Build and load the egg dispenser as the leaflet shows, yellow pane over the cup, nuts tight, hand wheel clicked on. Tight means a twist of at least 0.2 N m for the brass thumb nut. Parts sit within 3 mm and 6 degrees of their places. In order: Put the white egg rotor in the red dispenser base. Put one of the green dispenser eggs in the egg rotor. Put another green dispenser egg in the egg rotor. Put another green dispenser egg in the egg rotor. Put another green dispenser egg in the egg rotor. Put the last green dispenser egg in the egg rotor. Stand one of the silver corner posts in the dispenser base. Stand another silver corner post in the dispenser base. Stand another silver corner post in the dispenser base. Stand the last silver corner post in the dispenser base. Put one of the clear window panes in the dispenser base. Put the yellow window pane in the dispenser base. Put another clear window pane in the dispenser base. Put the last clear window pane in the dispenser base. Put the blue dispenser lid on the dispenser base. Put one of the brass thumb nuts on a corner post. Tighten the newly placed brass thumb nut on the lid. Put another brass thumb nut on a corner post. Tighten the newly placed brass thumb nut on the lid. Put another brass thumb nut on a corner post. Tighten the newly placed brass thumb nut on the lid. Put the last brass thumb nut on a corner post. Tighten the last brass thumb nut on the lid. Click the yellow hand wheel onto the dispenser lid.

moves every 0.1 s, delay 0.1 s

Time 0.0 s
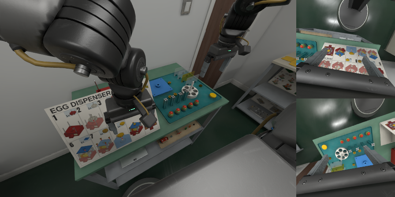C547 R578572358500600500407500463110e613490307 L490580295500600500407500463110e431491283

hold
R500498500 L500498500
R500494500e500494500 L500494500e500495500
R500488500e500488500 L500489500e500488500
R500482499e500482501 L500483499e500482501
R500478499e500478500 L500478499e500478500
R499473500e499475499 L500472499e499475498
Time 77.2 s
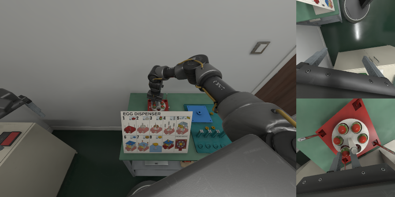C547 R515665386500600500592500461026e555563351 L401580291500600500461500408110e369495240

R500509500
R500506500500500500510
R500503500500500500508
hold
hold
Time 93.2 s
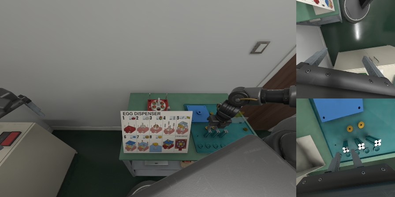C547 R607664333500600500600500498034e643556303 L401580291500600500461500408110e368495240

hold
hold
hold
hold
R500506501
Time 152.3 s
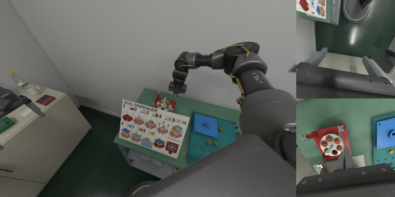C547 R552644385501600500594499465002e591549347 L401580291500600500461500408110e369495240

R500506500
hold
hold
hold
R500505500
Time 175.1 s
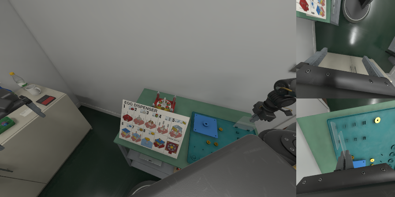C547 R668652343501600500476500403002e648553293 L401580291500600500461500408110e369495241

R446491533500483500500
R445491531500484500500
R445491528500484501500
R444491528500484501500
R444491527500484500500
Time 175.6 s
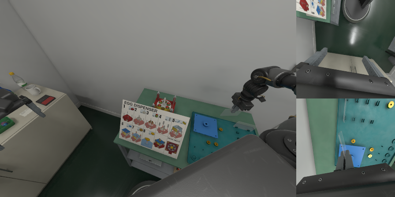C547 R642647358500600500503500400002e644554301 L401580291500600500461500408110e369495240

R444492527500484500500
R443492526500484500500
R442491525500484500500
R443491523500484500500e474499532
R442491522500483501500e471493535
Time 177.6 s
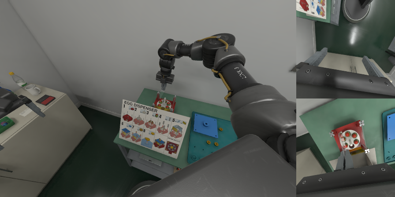C547 R528631396500600500591500459002e568543352 L401580291500600500461500408110e369495240

R476534503
R491535502
R499525501
R502512501
hold
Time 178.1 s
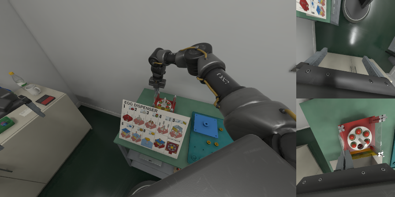C547 R519644397500600500594500465002e554552352 L401580291500600500461500408110e369495240

hold
hold
hold
hold
hold
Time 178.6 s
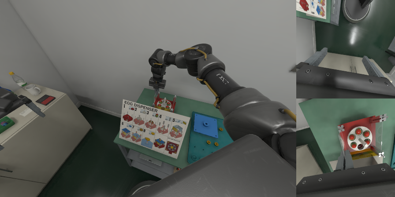C547 R519644398500600500594500465002e554552352 L401580291500600500461500408110e369495240

hold
R500503499
R499505499
R499507499
R500505500
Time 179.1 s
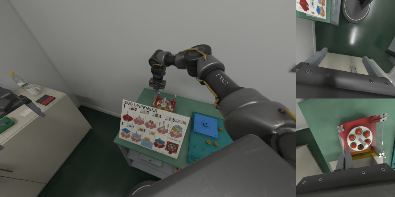C547 R519645397500600500594500465002e554553352 L401580291500600500461500408110e369495240

R501504500
hold
hold
hold
R500505500
R500512500
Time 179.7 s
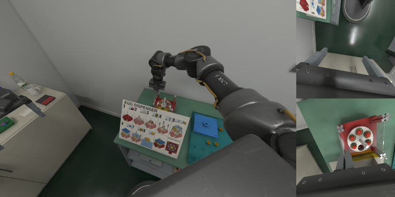C547 R519647397500600500594500465002e553554352 L401580291500600500461500408110e369495240

R500525499
R500533500
R500535500
R500529500
R500520500
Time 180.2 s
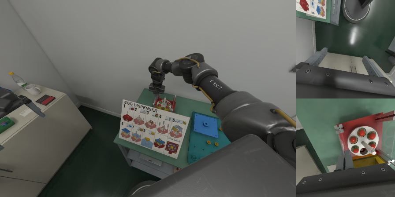C547 R519658397500600500594500465002e550563351 L401580291500600500461500408110e369495240

R500514500
R500506500
hold
hold
hold
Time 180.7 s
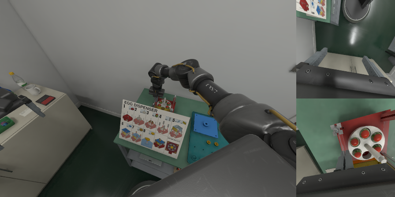C547 R519665397500600500594500465002e548567350 L401580291500600500461500408110e369495240

R500500500500499500512
hold
hold
hold
hold
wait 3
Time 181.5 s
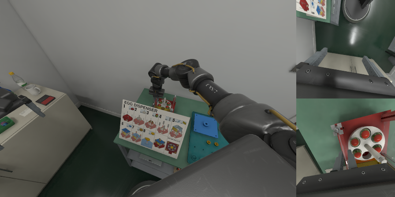C547 R519665397500600500594500466014e548567350 L401580291500600500461500408110e369495240

R500494500
R500485500
R502470500
R506459498500501500500e520467506
R520457494500505500500e536464506
R537465489500510500506
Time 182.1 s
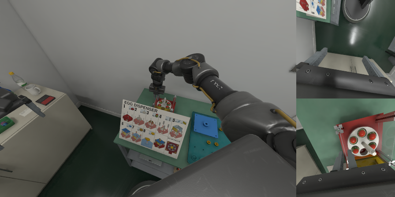C547 R520655397500600500594500465014e553560351 L401580291500600500461500408110e369495240

R548481486499514500500
R552494485499516500500
R555502484499516500500
R557503484500516500500
R558502483500516500500
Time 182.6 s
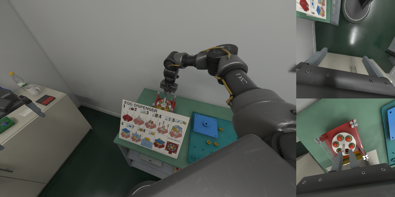C547 R541646391500600500584500446020e579552350 L401580291500600500461500408110e369495240

R558502482500516500500
R558502482499516500500
R559502482499516500500e548499478
R559502483499516500500e545499475
R559502483500516500500e544499472
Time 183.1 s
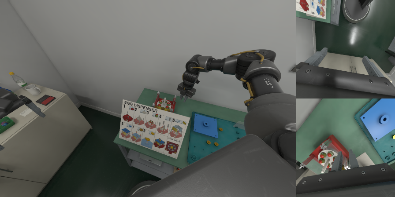C547 R570647382500600500566500425020e606552341 L401580291500600500461500408110e369495240

R559502483500515500500e541500471
R560502482500516500500
R559503482500516500500
R558503483500516500500
R558502483500516499500
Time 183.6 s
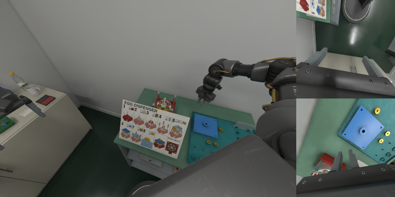C547 R599648374500600500543500410020e626553326 L401580291500600500461500408110e369495240

R558502483500516499500
R558502483500515500500
R559502483500516500500
R559502483500516500500
R559502483500516500500
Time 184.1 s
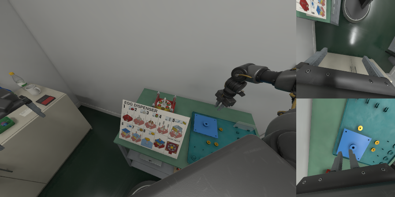C547 R627650365500600500518500402020e638554311 L401580291500600500461500408110e369495240

R558502483500515500500
R559502483500516499500
R559502482500516499500
R558502483500516499500
R559502482500516500500
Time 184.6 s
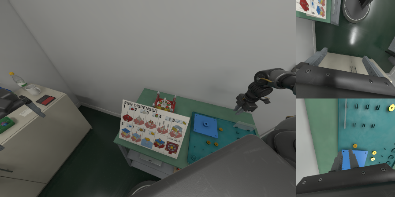C547 R656651356500600500491500400020e643555303 L401580291500600500461500408110e369495240

R557503484500516500500
R550506487500514499500
R538510490500510499500
R522513493500506499500
R510514497
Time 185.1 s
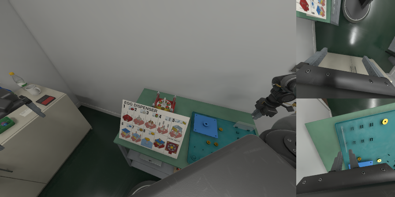C547 R679653349500600500468500405020e640559307 L401580291500600500461500408110e369495240

R502510499
hold
R500501500
hold
R500500500
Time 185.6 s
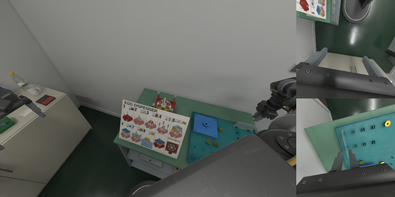C547 R684657348500600500465500406020e639562309 L401580291500600500461500408110e369495240

R500502500 L500502500
R500508500e500507500 L500508500e499510500
R500514500e500514500 L500515500e499517500
R499515500e501516500 L499516500e500518499
R500509500e500510500 L500509500e501510499
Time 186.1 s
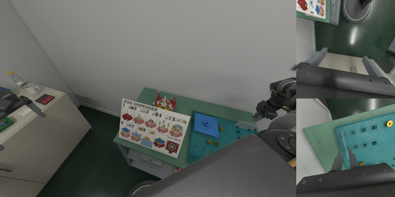C547 R684657348500600500465500406020e639561309 L401581291500600500461500408110e369495240

Re501504500
L500500499
R500500499
hold
hold
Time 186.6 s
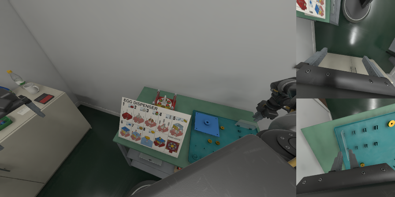C547 R684657348500600500465500406020e639562309 L401580291500600500461500408110e369495240

R499505501
R499510501
R500513501
R500512500
hold
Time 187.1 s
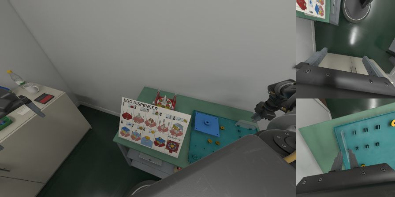C547 R684661348500600500465500406020e638564309 L401580291500600500461500408110e369495240

R499503500
hold
hold
hold
R500505500
R500513500
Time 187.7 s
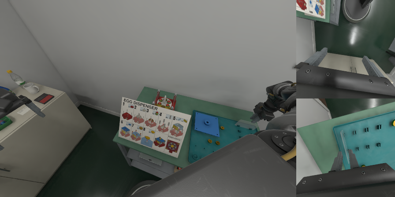C547 R684662348500600500465500406020e638565310 L401580291500600500461500408110e369495240

R500523500500500501500
R500529500
R500526500
R500518500
R500508500
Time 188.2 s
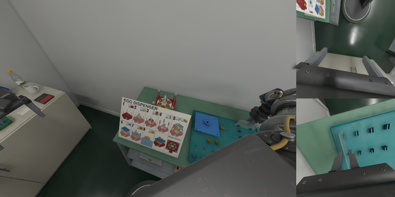C547 R683673348499600500465499406020e634575312 L401580291500600500461500408110e369495240

R500503499
hold
R500500499500500500480
hold
hold
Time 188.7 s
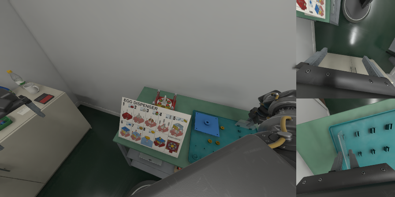C547 R683675348499600500465500406014e633578312 L401580291500600500461500408110e369495240

hold
hold
L500500500
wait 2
R500493500
R499485501
R493473506
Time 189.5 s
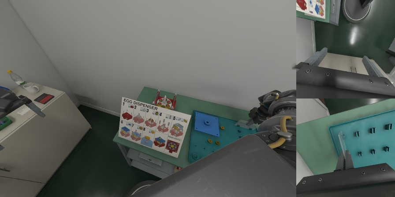C547 R683674348499600500465500406002e633577312 L401580291500600500461500408110e369495240

R484467512
R470468521
R458476527
R452482531
R451484532
